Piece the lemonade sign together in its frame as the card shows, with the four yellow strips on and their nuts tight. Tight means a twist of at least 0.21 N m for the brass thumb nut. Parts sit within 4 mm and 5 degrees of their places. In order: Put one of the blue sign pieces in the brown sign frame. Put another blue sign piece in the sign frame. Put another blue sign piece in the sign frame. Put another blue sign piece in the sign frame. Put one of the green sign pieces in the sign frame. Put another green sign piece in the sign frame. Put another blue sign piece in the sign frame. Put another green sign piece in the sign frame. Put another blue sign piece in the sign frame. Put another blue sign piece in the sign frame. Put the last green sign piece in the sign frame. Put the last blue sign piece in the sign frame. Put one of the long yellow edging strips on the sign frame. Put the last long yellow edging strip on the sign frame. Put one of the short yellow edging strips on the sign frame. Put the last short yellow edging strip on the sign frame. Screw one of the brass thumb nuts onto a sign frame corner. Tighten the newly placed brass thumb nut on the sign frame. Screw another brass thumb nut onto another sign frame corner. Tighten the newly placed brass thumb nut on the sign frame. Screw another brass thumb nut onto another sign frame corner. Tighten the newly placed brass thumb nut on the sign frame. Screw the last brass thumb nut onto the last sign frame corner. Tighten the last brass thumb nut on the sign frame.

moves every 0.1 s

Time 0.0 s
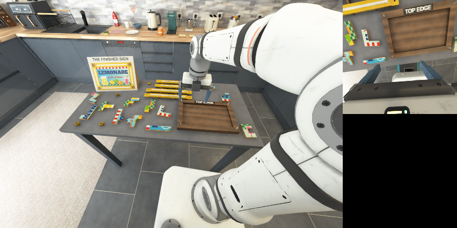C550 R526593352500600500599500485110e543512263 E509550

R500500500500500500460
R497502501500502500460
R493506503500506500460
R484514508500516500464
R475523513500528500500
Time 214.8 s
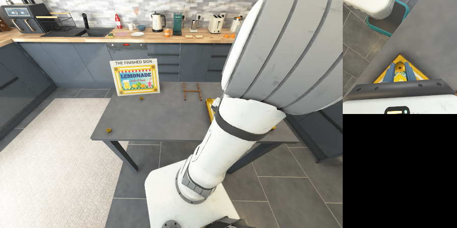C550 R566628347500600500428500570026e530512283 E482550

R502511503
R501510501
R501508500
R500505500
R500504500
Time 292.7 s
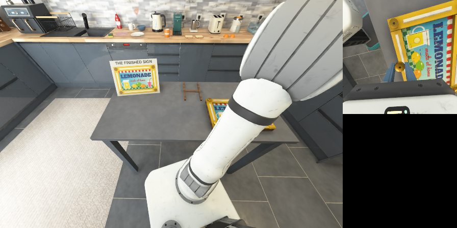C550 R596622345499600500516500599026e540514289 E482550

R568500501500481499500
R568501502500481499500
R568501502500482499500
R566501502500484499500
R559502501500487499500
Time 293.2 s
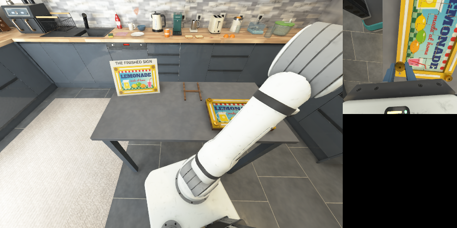C550 R634622346500600500481500598026e562521299 E482550

R548504501500490500500
R530508501
R515511501500498499500
R505508501
hold
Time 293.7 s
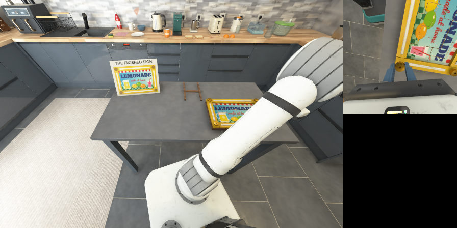C550 R645625346500600500474500596026e573527303 E482550

hold
R500500500
R501501500
R503505501
R506509502
R506511502
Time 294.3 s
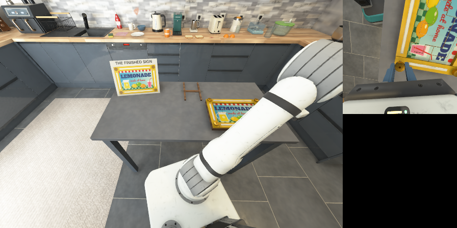C550 R647628347500600500474500596026e575529304 E482550

R504511501
R502509501
R501508500
R500506500
R500504500
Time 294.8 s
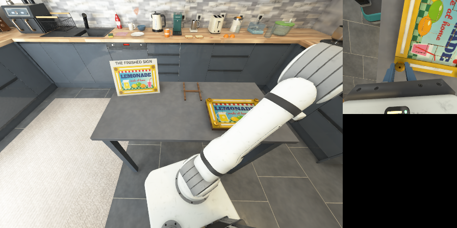C550 R648632347500600500474500596026e577531305 E482550

R500503500
R500503500
R499503500
R499503500
R500504500
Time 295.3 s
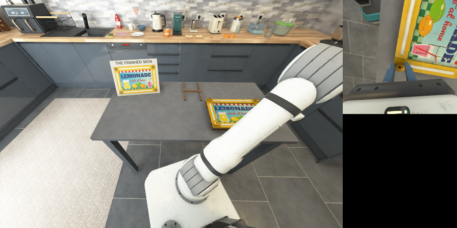C550 R648634347500600500474500596026e578531306 E482550

R500503500
hold
hold
R500501500500524500500
R500501500500549500500
R500501500500559500500
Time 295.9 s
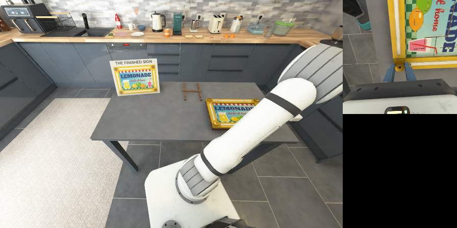C550 R648635347500600500508500600026e578531306 E482550

R500501500500560500500
R500501500500560500500
R500501500500560500500
R500501500500560500500
R500501500500560500500
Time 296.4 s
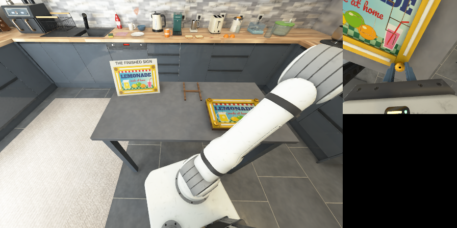C550 R648635347500600500588500547026e578531306 E482550

R500501500500560500500
R500501500500560500500
R500501500500560500500
R500501500500560500500
R500501500500559501500
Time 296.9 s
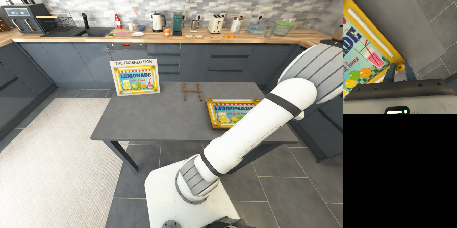C550 R648635347500600501575500433026e578531306 E482550

R499501500500559501500
R499501500500560500500
R499501500500560500500
R499501500500560500500
R499501500500560501500
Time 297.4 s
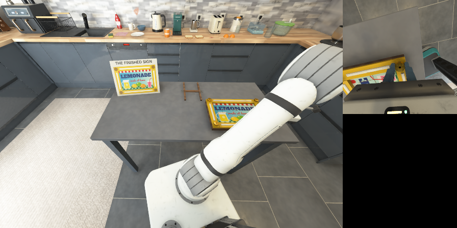C550 R648635347501600501474501403026e578531306 E482550

R499501500500560501500
R500501500500560500500
R500501500500559500500
R500501500500559500500
R500501500500560500500
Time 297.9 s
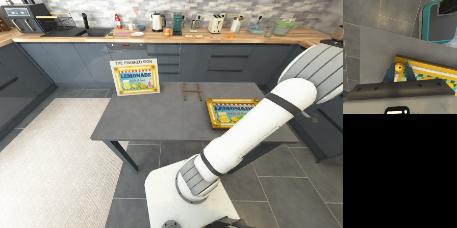C550 R648635347501600500402501480026e578531306 E482550

R500501500500560500500
R500501500500559500500
R500501500500555500500
R500501500500535500500
R500501500500513500500
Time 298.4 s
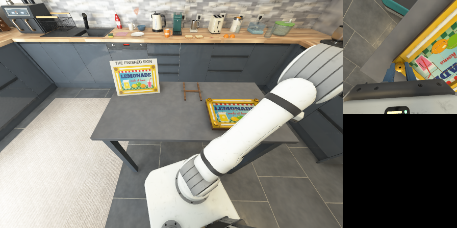C550 R648635347500600500425500567026e578531306 E482550

hold
hold
R500501500500500500514
R500501500500500500508
hold
hold
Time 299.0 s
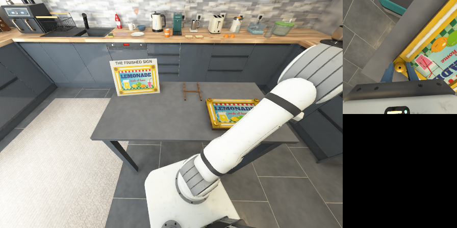C550 R648635347500600500429500571034e578531306 E482550

R500499500500496500500
R500499500500475500500
R500499500500453500500
R500500500500443500500
R500500500500441500500
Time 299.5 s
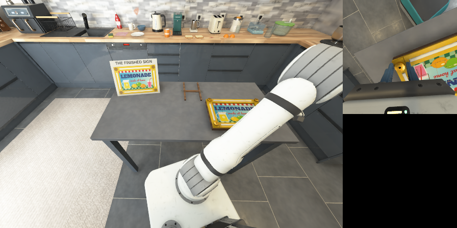C550 R648635347500600500405500531034e578531306 E482550

R500500500500441500500
R500500500500441500500
R500500500500440501500
R500500500500440501500
R500500500500441500500
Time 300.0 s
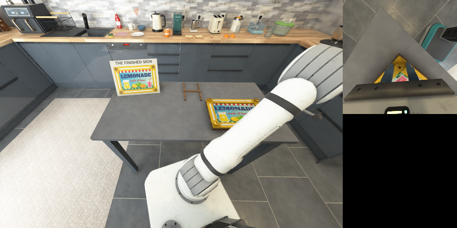C550 R648635347500600500438500421034e578531306 E482550

R500499500500441500500
R500499501500441500500
R500500500500441500500
R500500500500440500500
R500500500500440500500
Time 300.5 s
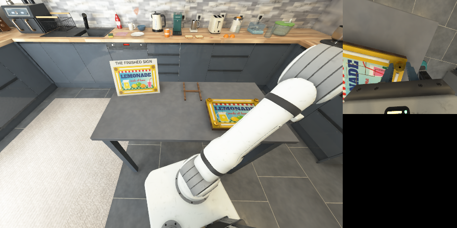C550 R648635347500600500543500410034e578531306 E482550

R500500500500441500500
R500500500500441500500
R500500500500441500500
R500500500500441500500
R500500500500440500500
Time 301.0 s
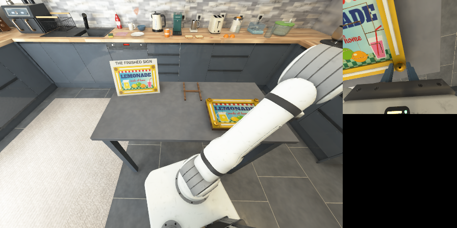C550 R648635347500600500600500497034e578531306 E482550

R500500500500440500500
R500500500500441500500
R500500500500441500500
R500500500500441500500
R500500500500441500500
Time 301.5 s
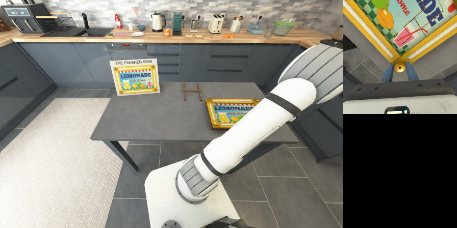C550 R648635347500600500547500588034e578531306 E482550

R500499500500440500500
R500499500500444500466
R500500500500465500500
hold
hold
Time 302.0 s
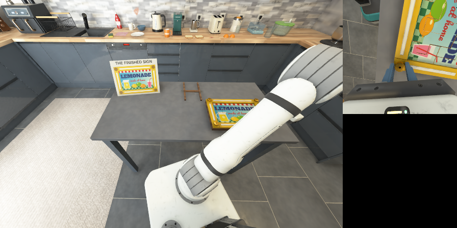C550 R648635347500600500473500596027e578531306 E482550

hold
hold
R500500500500504500500
R500500500500524500500
R500500500500547500500
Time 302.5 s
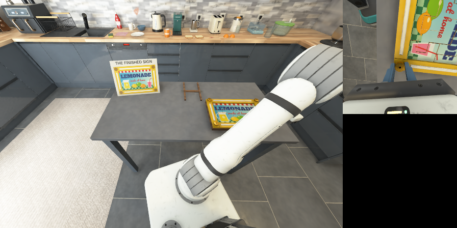C550 R648635347500600500488500599026e578531306 E482550

R500500500500557500500
R500500500500559500500
R500500500500559500500
R500500500500559500500
R500500500500560500500
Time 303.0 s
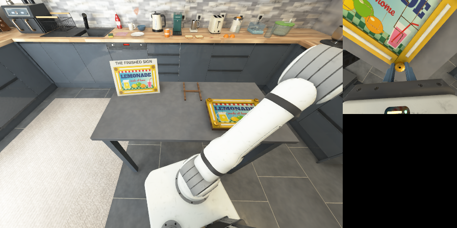C550 R648635347500600500582500557026e578531306 E482550

R500500500500560500500
R500500500500559500500
R500500500499559500500
R500500500499560500500
R500500500500560500500
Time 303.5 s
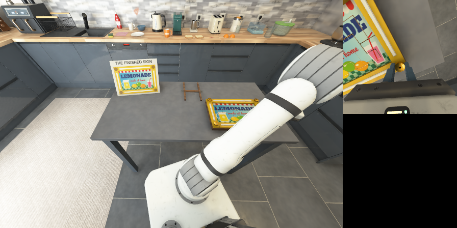C550 R648635347500600500587500451026e578531306 E482550

R500500500500559500500
R500500500500559500500
R500500500500559500500
R500500500500560500500
R500500500500560500500
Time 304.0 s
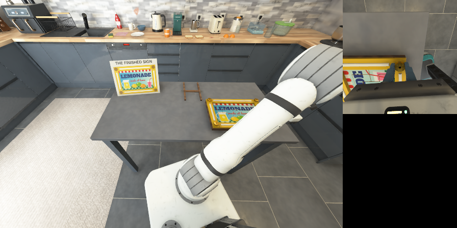C550 R648635347500600500495500400026e578531306 E482550

R500500500500559500500
R500500500500559500500
R500500500500560500500
R500500500500560500500
R500500500500559500500
